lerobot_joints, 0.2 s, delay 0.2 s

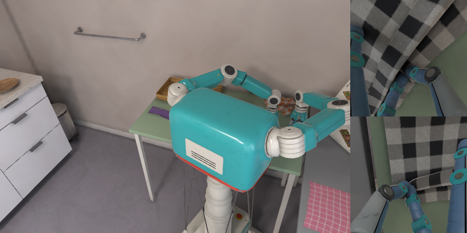R joints 84 38 -92 75 99 -76 -10, 507 -177 37, -12 -4 -99, 47 88 -10, 0, tips 0 -6 125, 83 0 119, 0 1 126, -76 0 122. L joints 96 7 -105 62 108 -62 -13, 468 -40 13, 0 0 -100, -15 99 0, 0, tips 0 5 123, 78 0 121, 0 -7 123, -76 0 122. Torso joints 426. Base. Camera -735 -468 1095, 55 55 -62, 65 -75 -9
{"right_j1.pos": 84.5, "right_j2.pos": 38.1, "right_j3.pos": -92.4, "right_j4.pos": 75.5, "right_j5.pos": 99.3, "right_j6.pos": -75.8, "right_j7.pos": -9.9, "right_grip.pos": 0, "right_thumb_x.pos": 0.0, "right_thumb_y.pos": -6.0, "right_thumb_z.pos": 124.7, "right_index_x.pos": 82.8, "right_index_y.pos": 0.0, "right_index_z.pos": 119.0, "right_middle_x.pos": 0.0, "right_middle_y.pos": 0.9, "right_middle_z.pos": 125.8, "right_ring_x.pos": -75.6, "right_ring_y.pos": 0.0, "right_ring_z.pos": 122.1, "left_j1.pos": 95.9, "left_j2.pos": 7.4, "left_j3.pos": -105.0, "left_j4.pos": 62.3, "left_j5.pos": 107.9, "left_j6.pos": -61.9, "left_j7.pos": -12.6, "left_grip.pos": 0, "left_thumb_x.pos": 0.0, "left_thumb_y.pos": 5.0, "left_thumb_z.pos": 122.6, "left_index_x.pos": 78.2, "left_index_y.pos": 0.0, "left_index_z.pos": 121.1, "left_middle_x.pos": 0.0, "left_middle_y.pos": -7.5, "left_middle_z.pos": 122.6, "left_ring_x.pos": -75.6, "left_ring_y.pos": 0.0, "left_ring_z.pos": 121.6, "t1.pos": 425.9, "forward.pos": 0.0, "left.pos": 0.0, "turn_left.pos": 0.0}

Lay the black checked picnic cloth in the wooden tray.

{"right_j1.pos": 83.9, "right_j2.pos": 33.6, "right_j3.pos": -91.9, "right_j4.pos": 66.1, "right_j5.pos": 102.4, "right_j6.pos": -80.4, "right_j7.pos": -15.2, "right_grip.pos": 0, "right_thumb_x.pos": 0.0, "right_thumb_y.pos": 30.0, "right_thumb_z.pos": 91.2, "right_index_x.pos": 85.1, "right_index_y.pos": 0.0, "right_index_z.pos": 117.5, "right_middle_x.pos": 0.0, "right_middle_y.pos": -47.3, "right_middle_z.pos": 71.3, "right_ring_x.pos": -75.6, "right_ring_y.pos": 0.0, "right_ring_z.pos": 121.8, "left_j1.pos": 95.6, "left_j2.pos": 7.2, "left_j3.pos": -105.1, "left_j4.pos": 62.0, "left_j5.pos": 107.9, "left_j6.pos": -61.9, "left_j7.pos": -12.7, "left_grip.pos": 0, "left_thumb_x.pos": 0.0, "left_thumb_y.pos": -26.3, "left_thumb_z.pos": 93.8, "left_index_x.pos": 78.5, "left_index_y.pos": 0.0, "left_index_z.pos": 121.0, "left_middle_x.pos": 0.0, "left_middle_y.pos": 32.9, "left_middle_z.pos": 78.1, "left_ring_x.pos": -75.7, "left_ring_y.pos": 0.0, "left_ring_z.pos": 121.6, "t1.pos": 425.7, "forward.pos": 0.0, "left.pos": 0.0, "turn_left.pos": 0.0}
